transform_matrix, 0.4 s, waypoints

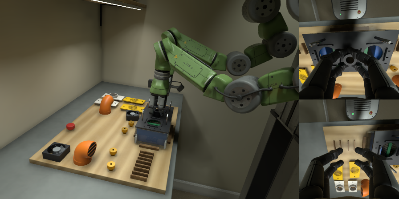R 409 -197 138, 0 0 -100, 3 100 0, 29, tips 18 -22 146, 18 23 147, -18 23 147, -18 -23 146. L 415 -8 111, 0 -3 -100, 9 100 -3, 0, tips 22 2 144, 18 -7 147, -18 -1 145, -18 8 146. Base. Camera 352 730 473, 12 -91 -39, -98 -17 10
right matrix: -1.000 0.027 -0.004 0.409 0.027 1.000 0.002 -0.197 0.004 0.002 -1.000 0.138; gripper: 0.029; thumb: 0.018 -0.022 0.146; index: 0.018 0.023 0.147; middle: -0.018 0.023 0.147; ring: -0.018 -0.023 0.146
left matrix: -0.996 0.091 0.004 0.415 0.091 0.996 -0.025 -0.008 -0.007 -0.025 -1.000 0.111; gripper: 0.000; thumb: 0.022 0.002 0.144; index: 0.018 -0.007 0.147; middle: -0.018 -0.001 0.145; ring: -0.018 0.008 0.146
base: 0.000 0.000 0.000

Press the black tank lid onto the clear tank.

right matrix: -1.000 0.027 -0.005 0.408 0.027 1.000 0.002 -0.197 0.005 0.002 -1.000 0.138; middle: -0.018 0.022 0.147; ring: -0.018 -0.022 0.146
left matrix: -0.996 0.091 0.003 0.413 0.091 0.996 -0.023 -0.007 -0.005 -0.023 -1.000 0.093; thumb: 0.018 -0.019 0.131; index: 0.018 0.031 0.121; middle: -0.018 0.031 0.121; ring: -0.018 -0.028 0.121
